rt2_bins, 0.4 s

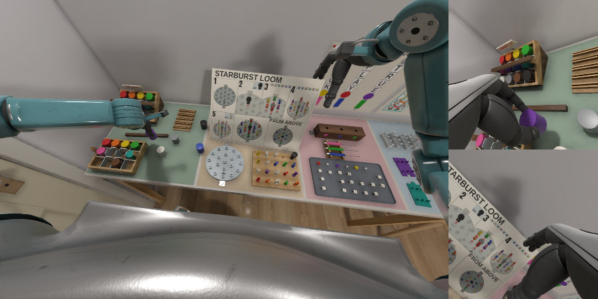R 495 -222 331, 0 0 -100, 100 0 0, 96, tips 15 -12 123, 21 106 124, 4 106 125. L 444 351 113, 0 0 -100, -71 -70 0, 17, tips 15 -24 125, 15 -67 126, 7 -44 65. Base. Camera 115 8 603, 49 6 -87, 11 -99 0

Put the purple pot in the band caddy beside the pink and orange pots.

0 128 128 128 128 128 128 0 128 128 128 128 128 128 128 128 128 98 194 126 128 128 128 250 128 128 128 128 128 128 128 128 128 128 128 128
